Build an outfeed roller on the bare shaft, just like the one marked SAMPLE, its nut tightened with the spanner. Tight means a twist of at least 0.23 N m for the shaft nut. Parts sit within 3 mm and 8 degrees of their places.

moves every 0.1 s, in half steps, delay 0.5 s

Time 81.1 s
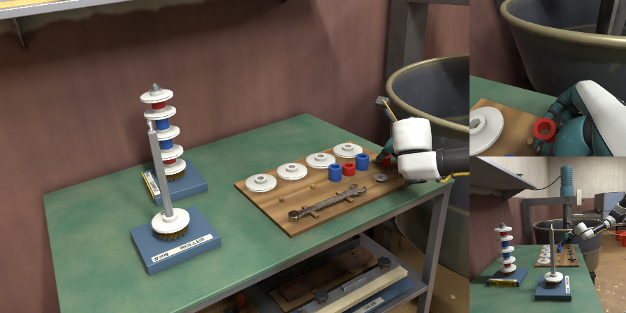C527 R586628479465576555584500554015t515526624i515568625m506544568r490540560l479539554e637575384

R499488498m500501498r499501499l500501499
R499470498
R489452496500496500500
R473444488500492500500m500500499r500501499l500501499
R449440476500482500500
R427440465502476499500
R411436457502470499500
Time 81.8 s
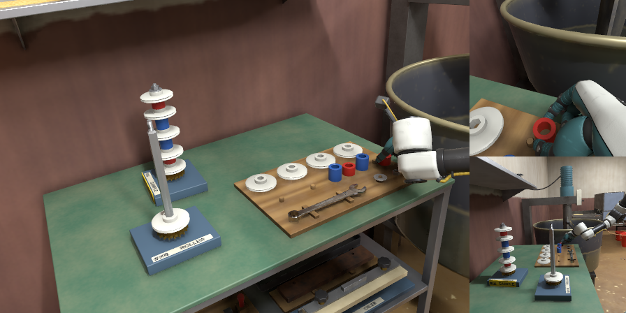C527 R586627479465576555584500554015t515526624i515568625m506544564r490541557l479541552e638575384

R404438455500468500500
R404436455500466500500
R406436457500466500500
R406438457500468500500
R406438457500468500500
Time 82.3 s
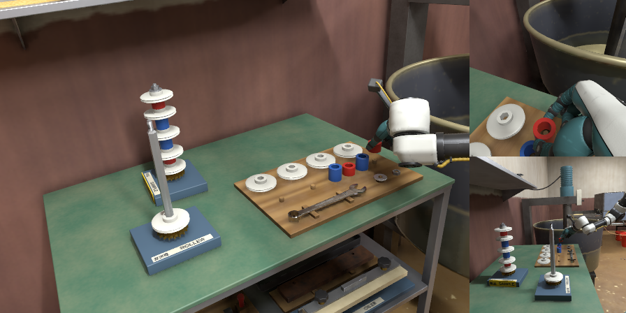C527 R573612473458576549575499566015t515526624i515568625m507545563r490542556l478542551e639574385

R404438455500466500500
R402438455501466502500
R402440455501466502500
R403444456500466500500
R402444455500464500500
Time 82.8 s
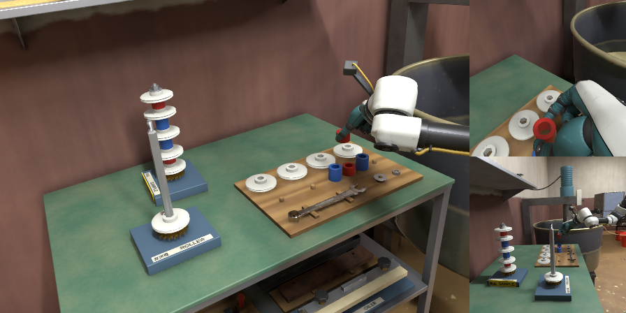C527 R553599463447576537557499582015t515526624i515568625m507545563r490542556l478542551e631577382

R402448455498466501500
R400448453500466500500
R400450453500466500500
R396452451500464500500
R398454453498464501500
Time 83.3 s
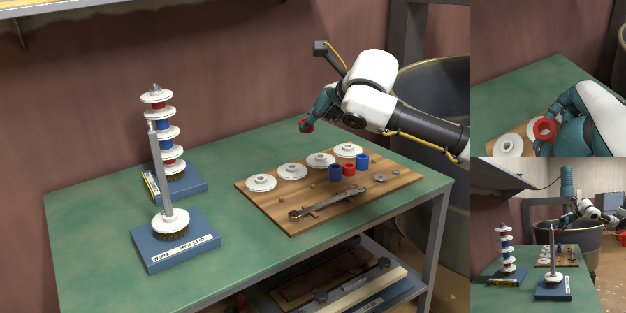C527 R527585451439576520530499596015t515526624i515568625m507545563r490542556l478542551e610582377

R396454451500464500500
R398456453501464502500
R396458451501464502500
R396460451500464500500
R395460450500464500500
